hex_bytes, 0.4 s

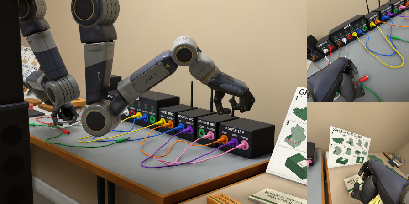R 226 293 1264, 16 97 18, 99 -15 -8, 12, tips 17 28 106, 17 66 107, 6 43 74, -10 40 66, -21 39 60. L -352 473 1842, 14 98 -17, -79 1 -61, 12, tips 17 -27 106, 18 -66 108, 6 -43 74, -10 -40 66, -21 -39 60. Base. Camera 504, 0 20 98, 100 0 0

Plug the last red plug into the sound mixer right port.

800800800800800800DEB80080080080080080080080080080080080080080080085680095F7E08047E1DE9800800800800800800800800800800800800800800800800800800
